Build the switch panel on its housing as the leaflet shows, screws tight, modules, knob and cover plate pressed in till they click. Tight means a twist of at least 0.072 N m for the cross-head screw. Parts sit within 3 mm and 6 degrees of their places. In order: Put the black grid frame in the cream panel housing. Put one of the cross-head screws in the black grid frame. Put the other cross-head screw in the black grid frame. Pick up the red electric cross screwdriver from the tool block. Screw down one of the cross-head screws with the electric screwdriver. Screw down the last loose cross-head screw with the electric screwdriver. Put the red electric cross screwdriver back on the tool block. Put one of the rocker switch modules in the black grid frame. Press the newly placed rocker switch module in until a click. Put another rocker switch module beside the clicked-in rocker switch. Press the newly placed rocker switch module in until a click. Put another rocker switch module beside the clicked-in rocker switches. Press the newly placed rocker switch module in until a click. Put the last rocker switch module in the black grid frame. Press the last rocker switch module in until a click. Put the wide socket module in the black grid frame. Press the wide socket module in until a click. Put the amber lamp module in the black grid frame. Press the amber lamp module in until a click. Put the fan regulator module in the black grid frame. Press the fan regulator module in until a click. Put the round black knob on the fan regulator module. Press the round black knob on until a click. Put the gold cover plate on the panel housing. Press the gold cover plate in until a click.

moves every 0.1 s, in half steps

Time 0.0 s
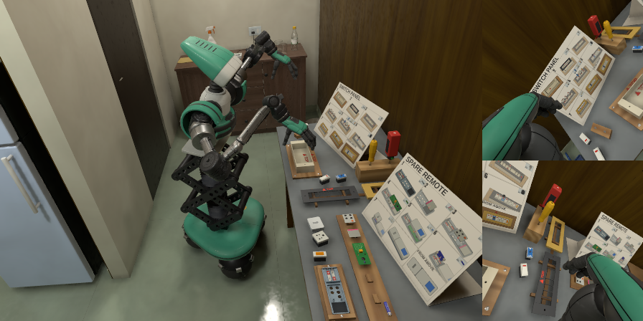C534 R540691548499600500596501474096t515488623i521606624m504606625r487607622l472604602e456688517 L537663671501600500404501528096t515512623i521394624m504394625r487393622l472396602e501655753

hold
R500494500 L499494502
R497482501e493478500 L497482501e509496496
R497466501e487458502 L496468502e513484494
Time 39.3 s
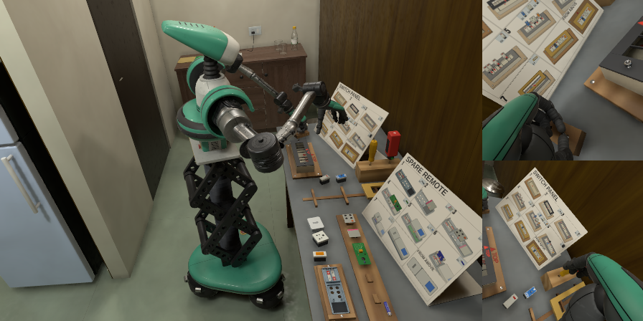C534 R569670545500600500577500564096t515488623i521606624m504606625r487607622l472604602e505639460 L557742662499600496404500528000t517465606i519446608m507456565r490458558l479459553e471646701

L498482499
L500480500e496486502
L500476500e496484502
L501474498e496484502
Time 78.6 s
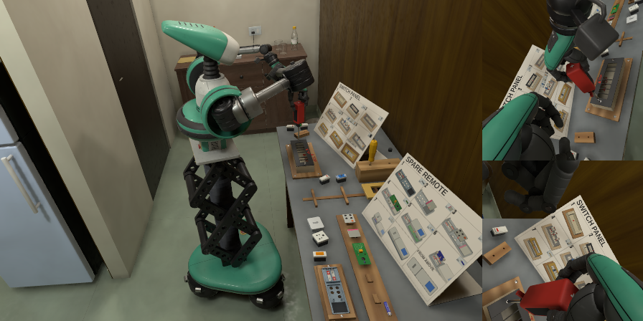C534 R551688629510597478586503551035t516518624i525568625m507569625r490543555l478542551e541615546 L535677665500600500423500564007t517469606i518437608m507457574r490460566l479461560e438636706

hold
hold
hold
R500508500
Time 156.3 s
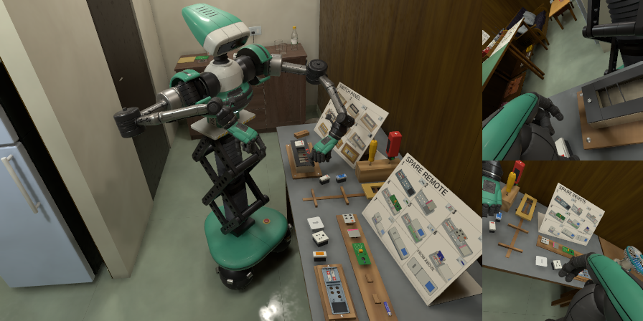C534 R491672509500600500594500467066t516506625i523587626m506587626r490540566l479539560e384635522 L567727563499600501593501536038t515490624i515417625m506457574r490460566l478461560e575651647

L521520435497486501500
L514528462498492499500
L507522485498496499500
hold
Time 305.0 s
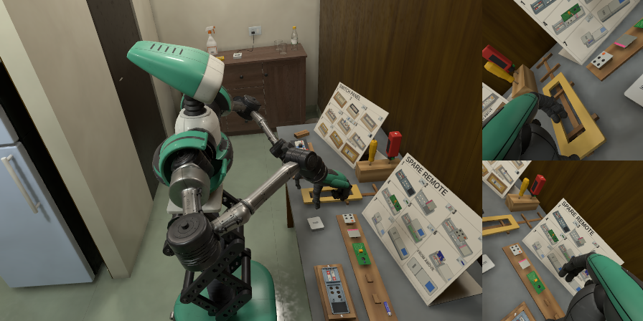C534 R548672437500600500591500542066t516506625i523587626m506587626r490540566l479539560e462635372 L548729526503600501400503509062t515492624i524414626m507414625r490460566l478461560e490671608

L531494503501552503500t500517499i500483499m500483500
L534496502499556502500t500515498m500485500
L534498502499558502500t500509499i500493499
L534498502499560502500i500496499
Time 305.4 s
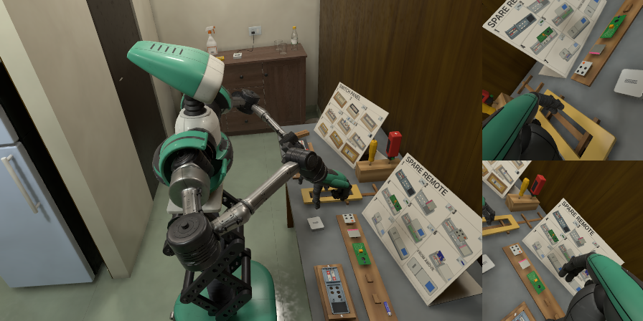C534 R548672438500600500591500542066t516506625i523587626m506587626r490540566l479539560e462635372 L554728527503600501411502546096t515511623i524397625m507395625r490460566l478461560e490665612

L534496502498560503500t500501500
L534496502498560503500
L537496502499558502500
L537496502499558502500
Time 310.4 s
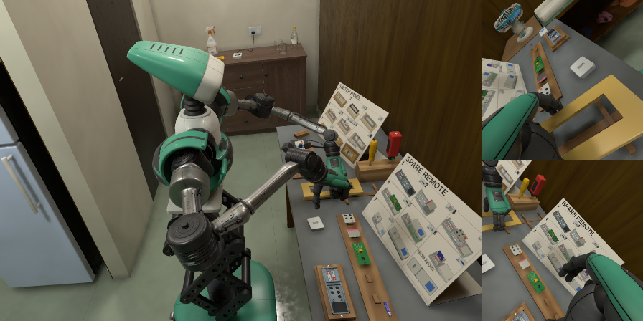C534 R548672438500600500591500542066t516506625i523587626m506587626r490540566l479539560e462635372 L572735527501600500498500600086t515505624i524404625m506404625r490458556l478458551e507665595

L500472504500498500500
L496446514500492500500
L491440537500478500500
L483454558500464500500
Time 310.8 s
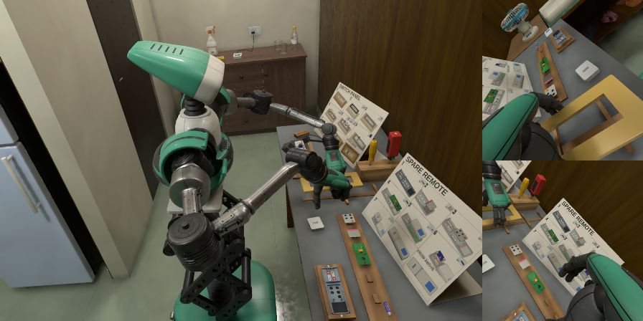C534 R548672437500600500591500542066t516506625i523587626m506587626r490540566l479539560e462635372 L571727530501600500491500600086t515505624i524404625m506404625r490458556l478458551e504662601

L481472573500456500500
L479486579500452500500t501456497i499525500r500499500
L478494581499452502500
L479494579500452500500e434468553
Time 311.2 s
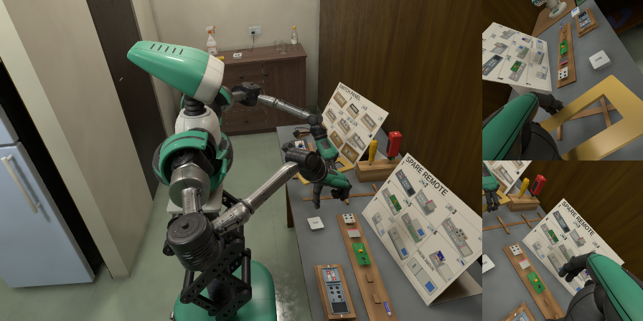C534 R548672438500600500591500542066t516506625i523587626m506587626r490540566l479539560e462635372 L567723546500600500460500591086t514505624i524404625m506404625r490457556l478458551e491657614

L479494579500450500500e439466545
L479494579500450500500
L479494579500452500500
L479494579500452500500
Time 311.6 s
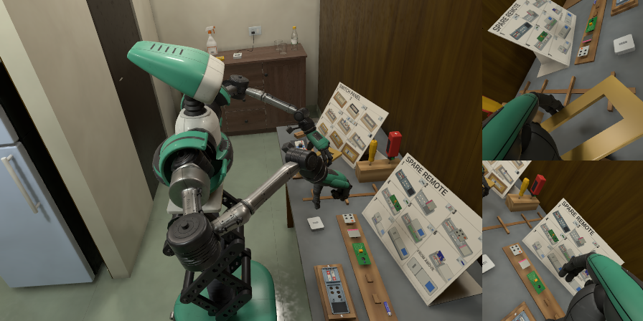C534 R548672437500600500591500542066t516506625i523587626m506587626r490540566l479539560e462635372 L563722562501600500431501572086t514505624i524404625m506404625r490457556l478458551e478650623

L478494581500452500500
L478494581500450500500
L479494579500450500500
L479494579502450501500
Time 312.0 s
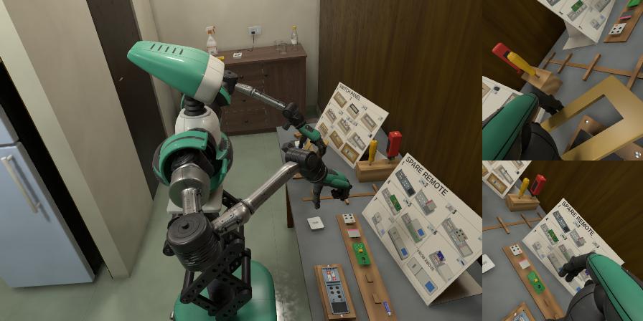C534 R548672438500600500591500542066t516506625i523587626m506587626r490540566l479539560e462635372 L559721579501600500410501544086t514505624i524404625m506404625r490457556l478458551e466645627

L479494579502452501500
L480494577500452500500
L481502576501454498500
L482512567501458498500
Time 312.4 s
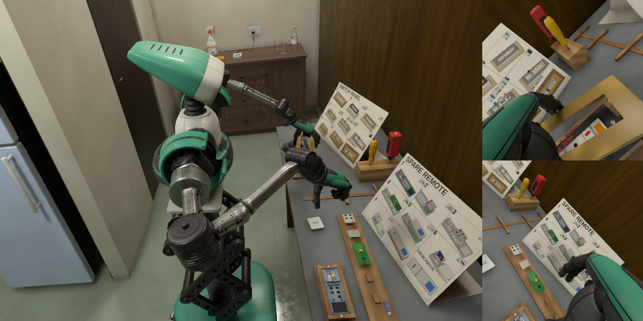C534 R548672438500600500591500542066t516506625i523587626m506587626r490540566l479539560e462635372 L555720595501600500401501511086t514505624i524404625m506404625r490457556l478458551e457641629

L487530544502472501500
L495538520500486500500
L500530504
L500512500500500500500
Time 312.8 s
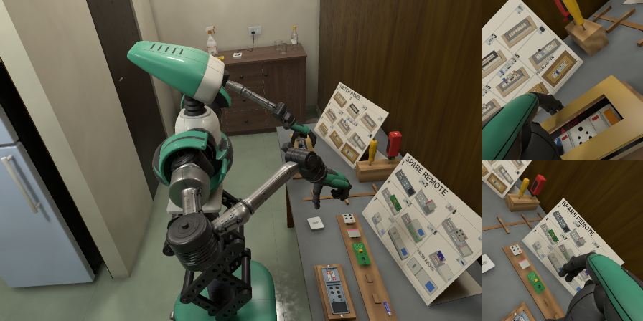C534 R548672438500600500591500542066t516506625i523587626m506587626r490540566l479539560e462635372 L554727601501600500400501498086t514505624i524404625m506404625r490457556l478458551e457641629

L500500500
hold
L499498502501500498500
L492508505501498491500
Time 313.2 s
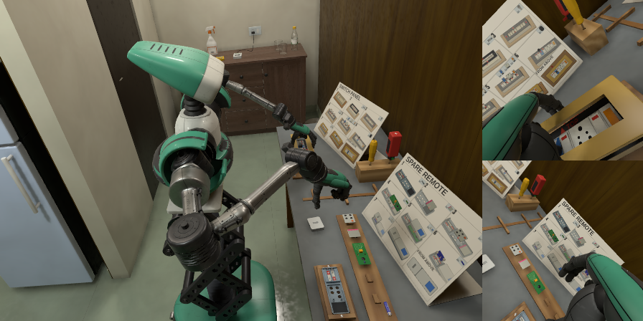C534 R548672438500600500591500542066t516506625i523587626m506587626r490540566l479539560e462635372 L554727601501600500400501498086t514505624i524404625m506404625r490457556l478458551e457641629

L486516508499496483500
L485518505498498480500t503456498
L491512499499500483500
L497512498
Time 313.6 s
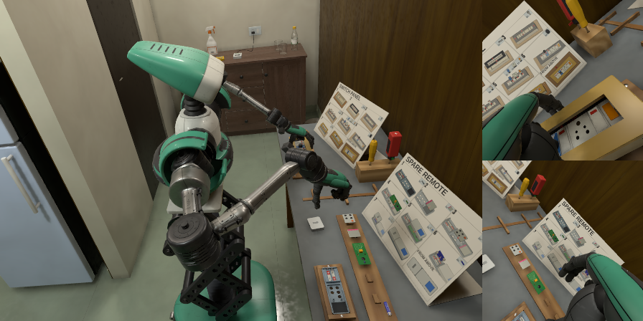C534 R548672438500600500591500542066t516506625i523587626m506587626r490540566l479539560e462635372 L552730602513599500401513496086t514505624i524404625m506404625r490457556l478458551e454640629

L498512499500500496500
L502508497
L504504493
L505502492
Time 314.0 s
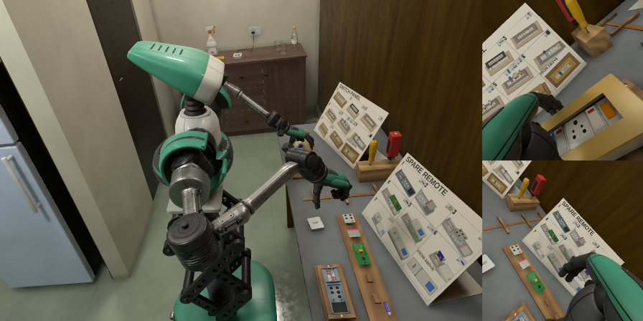C534 R548672438500600500591500542066t516506625i523587626m506587626r490540566l479539560e462635372 L552732601515599500401515496086t514505624i524404625m506404625r490457556l478458551e455641629

L506502494501500503500
L509502496499500509500
L511502497500500514500
L509506501499500516500
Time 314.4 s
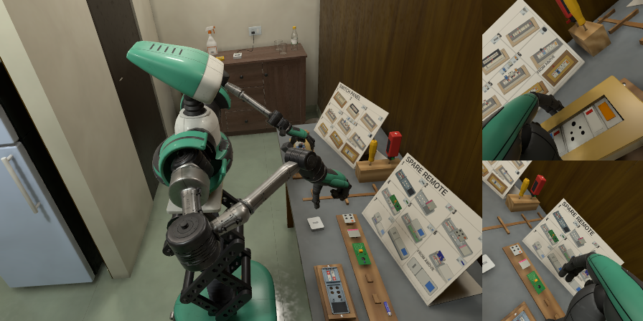C534 R548672438500600500591500542066t516506625i523587626m506587626r490540566l479539560e462635372 L553733601510600500401510496086t513506624i524406625m506405625r490457556l478458551e457642629

L508508503499500516500
L506508501500500512500
L505510503500500507500
L501510503t505454498i498523500m500520498
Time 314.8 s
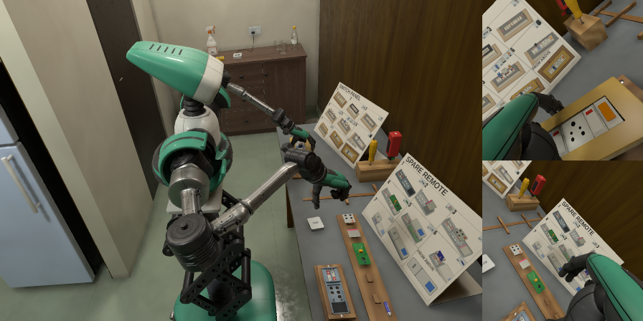C534 R548672437500600500591500542066t516506625i523587626m506587626r490540566l479539560e462635372 L553733601502600500400502496086t514507624i524406625m506405625r490457556l478458551e459643628

L496508502499500502500
hold
hold
hold
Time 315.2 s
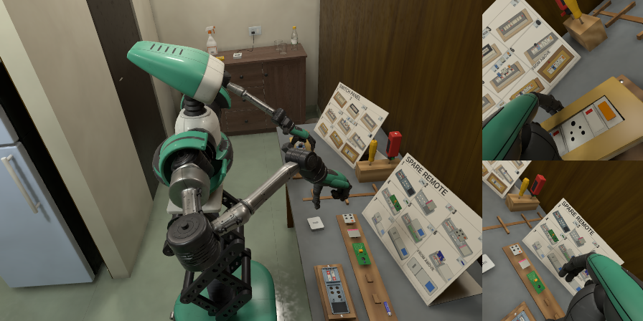C534 R548672437500600500591500542066t516506625i523587626m506587626r490540566l479539560e462635372 L553733601503600499400503497086t515506624i524406625m506405625r490457556l478458551e458643628

hold
L498510503
hold
hold
L498508503
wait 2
L498510503
L499510506
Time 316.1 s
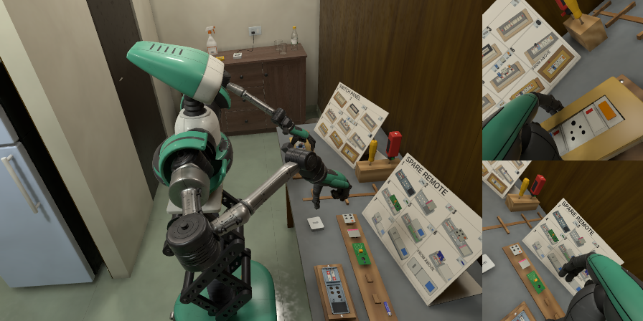C534 R548672437500600500591500542066t516506625i523587626m506587626r490540566l479539560e462635372 L553733601503600499400503497086t515506624i524406625m507405625r490457556l478458551e458643628

hold
L497508505t502455498
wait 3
L499510506
hold
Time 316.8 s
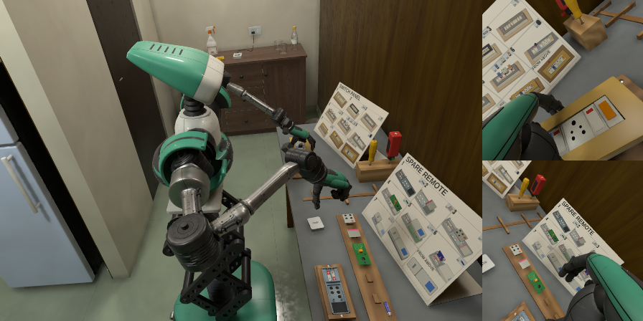C534 R548672437500600500591500542066t516506625i523587626m506587626r490540566l479539560e462635372 L553733601503600499400503497086t515506624i524406625m507405625r490457556l478458551e458643628

L497508508
hold
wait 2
L499502506
L499492506
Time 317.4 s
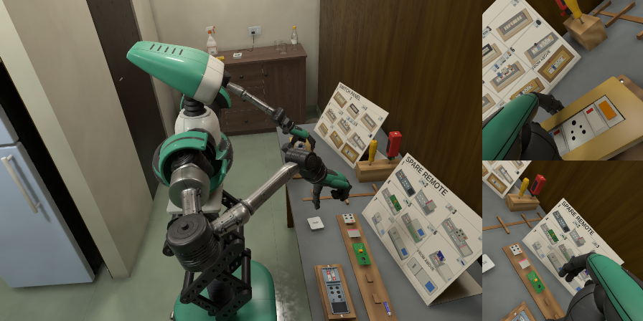C534 R548672437500600500591500542066t516506625i523587626m506587626r490540566l479539560e462635372 L553733601502600499400502497086t515506624i524405625m507405625r490457556l478458551e458642628

L499484506
L499476506
L499482506
L499490506
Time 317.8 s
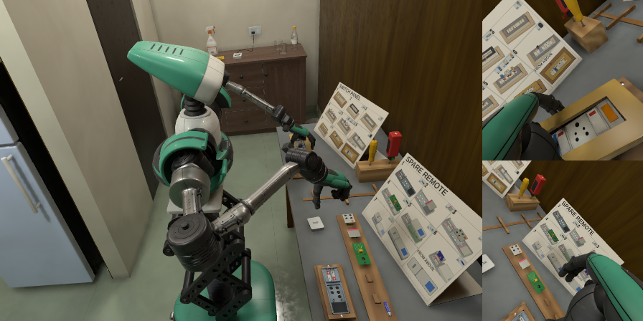C534 R548672437500600500591500542066t516506625i523587626m506587626r490540566l479539560e462635372 L552730602502600500400502497086t516506624i524405625m507405625r490457556l478458551e457641629

Lt500455498i498523500
hold
L500498500499500497500
L498498499496502491500
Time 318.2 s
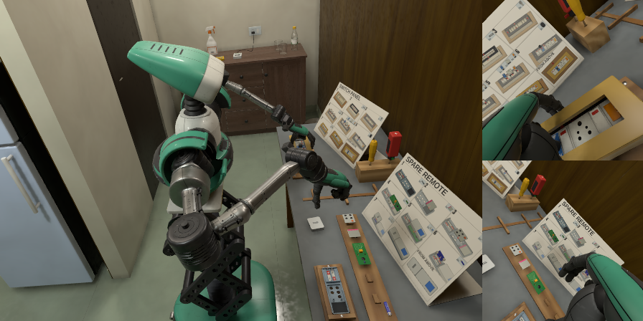C534 R548672438500600500591500542066t516506625i523587626m506587626r490540566l479539560e462635372 L552729602503600499400503497086t514506624i524405625m506405625r490457556l478458551e456641629

L496500500493504481500
L494504501494502480500
L493508500496500483500
L497512498499500490500
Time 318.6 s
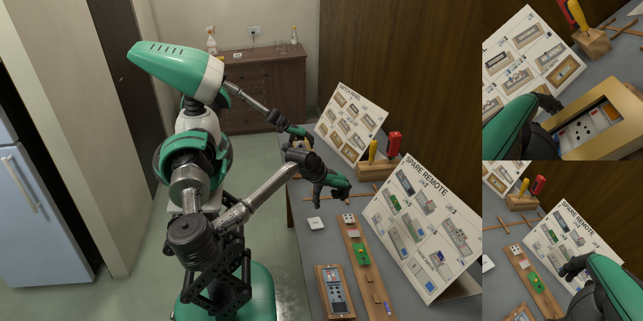C534 R548672438500600500591500542066t516506625i523587626m506587626r490540566l479539560e462635372 L552730602515599495401515497086t514506624i524405625m506405625r490457556l478458551e454640629

L499514497
L503510495
L504504493
L505502492
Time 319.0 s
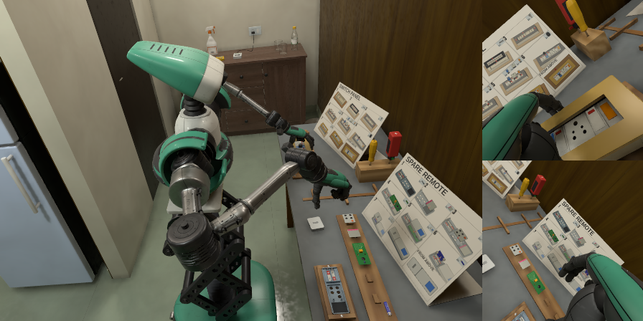C534 R548672438500600500591500542066t516506625i523587626m506587626r490540566l479539560e462635372 L552732601516599496401516497086t514506624i523405625m506405625r490457556l478458551e454640629

L509502494499500502500
L511502497500500507500
L514502500500502514500
L514504500499502516500
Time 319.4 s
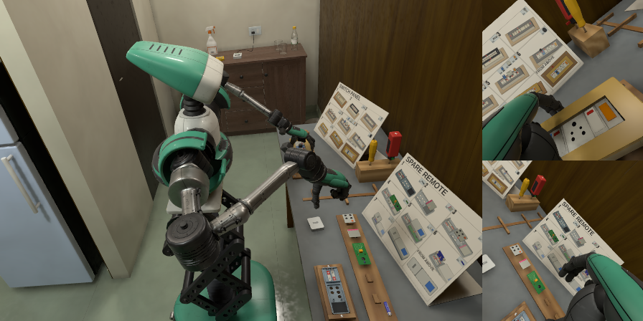C534 R547672438500600500591500542066t516506625i523587626m506587626r490540566l479539560e462635372 L553733601509599496400509497086t514507624i523406625m506406625r490457556l478458551e456642629

L513508501499502513500
L511510502500502512500
L508510503t501454498i500520500m499518499
L501510503
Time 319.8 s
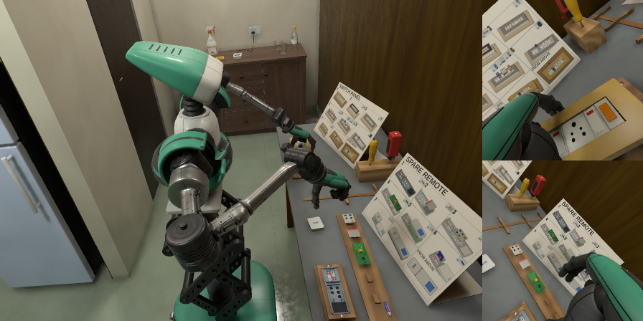C534 R547672437500600500591500542066t516506625i523587626m506587626r490540566l479539560e462635372 L553733601504600495400504498086t515508623i524407625m506407625r490457556l478458551e458643628

L498508503
L499508502
L499508502
hold
hold
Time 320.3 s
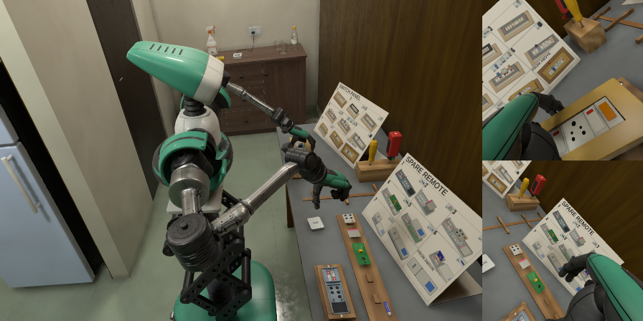C534 R548672437500600500591500542066t516506625i523587626m506587626r490540566l479539560e462635372 L553733601504600496400504498086t515507624i524406625m506406625r490457556l478458551e458642628

L501510503
hold
hold
L500508504
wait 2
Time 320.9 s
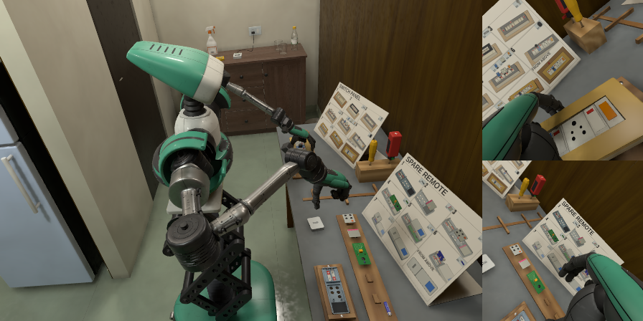C534 R548672437500600500591500542066t516506625i523587626m506587626r490540566l479539560e462635372 L553733601504600495400504498086t515506624i524406625m506405625r490457556l478458551e458642628

L500510504500500500500
Lt499455498i499522500m500520499
hold
L501508506
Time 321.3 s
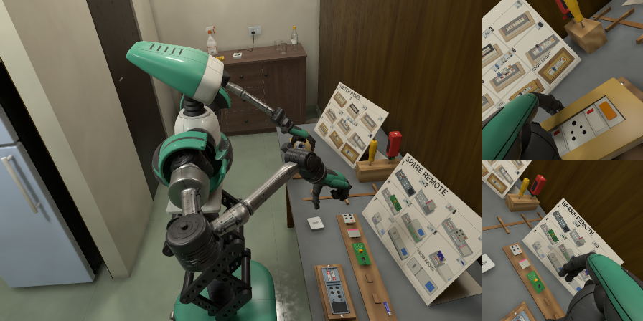C534 R548672437500600500591500542066t516506625i523587626m506587626r490540566l479539560e462635372 L553733601505600496400505498086t515507624i524406625m506405625r490457556l478458551e457642628

hold
hold
L500510507
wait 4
L500502507
L500492507
